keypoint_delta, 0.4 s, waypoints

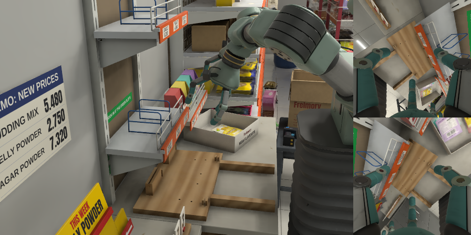R 138 388 1325, -42 90 9, 88 43 -20, 103, tips 0 -60 147, 51 30 147, -51 30 147. L 79 387 1061, -42 90 10, -88 -43 20, 103, tips 0 59 147, 51 -30 147, -52 -29 147. Base. Camera 1517, -1 36 93, 100 3 0

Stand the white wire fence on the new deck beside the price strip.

R504499501498499500506502498t500500500i500500500m500500500 L503499498497500500505502498t500500500i501500501m500500500 B500500500
